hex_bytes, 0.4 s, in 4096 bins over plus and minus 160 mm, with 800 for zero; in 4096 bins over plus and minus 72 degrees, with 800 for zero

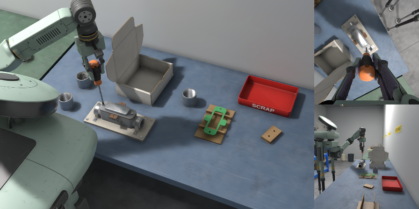R -259 1011 1131, 1 100 0, -87 1 -50, 31. Base. Camera 1249, -3 72 69, 100 5 0

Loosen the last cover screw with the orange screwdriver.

82181B7FF7FF80027EFFF800800800
